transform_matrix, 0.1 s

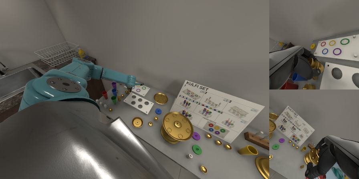R 406 -350 413, 0 0 -100, 98 20 0, 34, tips 15 13 110, 15 81 111, 6 43 75. L 418 495 104, 0 1 -100, -42 -91 0, 19, tips 15 -30 124, 24 -63 125, 6 -64 126. Base. Head 48 47. Camera 81 59 696, 46 50 -73, 74 -67 0
right matrix: -0.201 0.980 0.000 0.406 0.980 0.201 0.002 -0.350 0.001 0.000 -1.000 0.413; gripper: 0.034; thumb: 0.015 0.013 0.110; index: 0.015 0.081 0.111; middle: 0.006 0.043 0.075
left matrix: 0.908 -0.418 -0.004 0.418 -0.418 -0.908 0.007 0.495 -0.007 -0.004 -1.000 0.104; gripper: 0.019; thumb: 0.015 -0.030 0.124; index: 0.024 -0.063 0.125; middle: 0.006 -0.064 0.126
base: 0.000 0.000 0.000
head: 0.831 0.820

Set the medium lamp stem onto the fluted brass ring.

right matrix: -0.201 0.980 0.000 0.406 0.980 0.201 0.002 -0.350 0.002 0.001 -1.000 0.413; thumb: 0.015 0.012 0.110; index: 0.015 0.081 0.112; middle: 0.006 0.044 0.075
left matrix: 0.874 -0.485 -0.006 0.420 -0.485 -0.874 0.004 0.444 -0.007 -0.001 -1.000 0.117; gripper: 0.003; thumb: 0.017 -0.044 0.119; index: 0.023 -0.056 0.123; middle: 0.005 -0.054 0.121
